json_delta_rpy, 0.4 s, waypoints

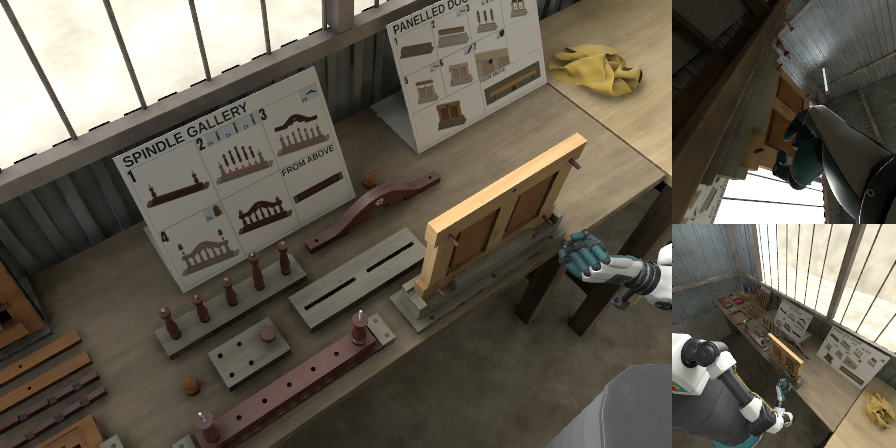R 113 -505 89, 70 -68 24, 65 74 20, 7, tips 17 31 106, 18 63 108, 7 43 74, -10 40 66, -21 39 59. Base. Camera 432 213 1051, 11 -57 -82, -98 -18 0

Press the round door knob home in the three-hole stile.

{"arm": {"position": {"x": -5.9, "y": 5.8, "z": 0.3}, "rotation": {"roll": 0.0, "pitch": -0.1, "yaw": 0.1}, "grip": 0.08, "thumb": {"thumb_x": -0.1, "thumb_y": -0.3, "thumb_z": -0.8}, "index": {"index_x": -0.1, "index_y": 0.5, "index_z": 0.0}, "middle": {"middle_x": 0.0, "middle_y": 0.1, "middle_z": 0.2}, "ring": {"ring_x": 0.0, "ring_y": 0.6, "ring_z": -0.8}, "little": {"little_x": 0.2, "little_y": 0.2, "little_z": 0.0}}, "base": {"forward": 0.1, "left": 0.0, "turn_left": 0.0}}
